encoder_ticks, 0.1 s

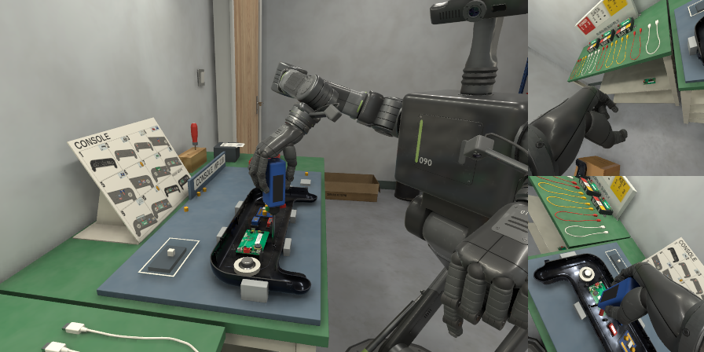R joints 117 41 -102 121 -110 80 -93, 457 -125 181, -1 1 -100, 100 -8 -1, 36, tips 14 20 124, 21 71 126, 4 73 125, -13 73 120, -28 68 109. L joints -20 113 26 127 76 -55 58, 423 311 167, -1 0 -100, -100 0 1, 24, tips 15 -20 125, 15 -74 126, 6 -44 74, -10 -40 66, -21 -39 59. Torso joints 273. Base. Camera 755 470 428, -39 -86 -32, -91 41 1
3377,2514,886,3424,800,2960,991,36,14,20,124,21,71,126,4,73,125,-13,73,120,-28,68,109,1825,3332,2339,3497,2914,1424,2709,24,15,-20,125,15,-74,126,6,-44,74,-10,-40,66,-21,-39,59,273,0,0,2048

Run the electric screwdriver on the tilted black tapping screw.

3377,2513,887,3421,800,2961,988,21,17,61,109,21,50,119,5,61,122,-13,64,117,-27,68,109,1825,3332,2338,3497,2914,1424,2709,25,15,-19,125,15,-74,126,6,-44,75,-10,-40,65,-21,-39,59,273,0,0,2048
